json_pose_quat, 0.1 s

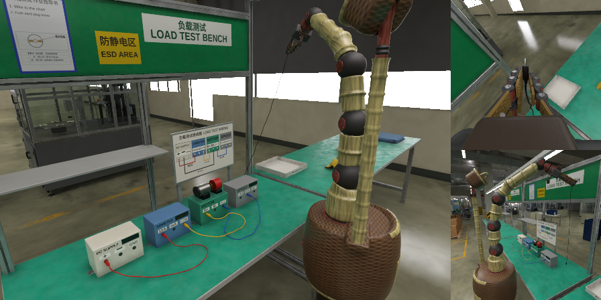R 433 -497 893, 58 -65 -49, -82 -45 -36, 11. Base. Camera 1 1168 785, 45 -85 -29, -89 -46 -3
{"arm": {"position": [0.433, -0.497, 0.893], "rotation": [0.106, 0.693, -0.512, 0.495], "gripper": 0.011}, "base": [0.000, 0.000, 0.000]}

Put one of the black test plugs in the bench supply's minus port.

{"arm": {"position": [0.370, -0.478, 0.892], "rotation": [0.131, 0.722, -0.519, 0.438], "gripper": 0.000}}
